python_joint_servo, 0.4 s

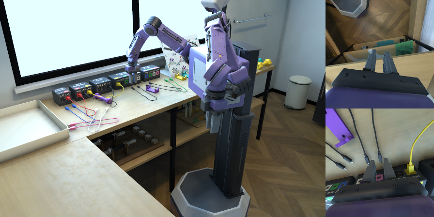R joints 132 14 -52 100 55 -50 8, 356 -599 63, 1 -5 -100, 96 27 0, 25. L joints 160 -14 -57 114 49 -81 -42, 329 486 276, 0 0 -100, 0 100 0, 24. Torso joints 683. Base. Camera 804 1269 801, -30 -84 -45, -94 34 0
right.servo_j([2.303, 0.252, -0.905, 1.751, 0.968, -0.868, 0.144])
right.gripper.move(0.025)
left.servo_j([2.798, -0.239, -0.996, 1.989, 0.853, -1.419, -0.727])
left.gripper.move(0.024)
torso.move(0.683)
base.move(0.000, 0.000, 0.000)

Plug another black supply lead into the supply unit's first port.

right.servo_j([2.266, 0.288, -0.871, 1.736, 0.974, -0.818, 0.117])
left.servo_j([2.798, -0.241, -0.996, 1.990, 0.853, -1.419, -0.727])
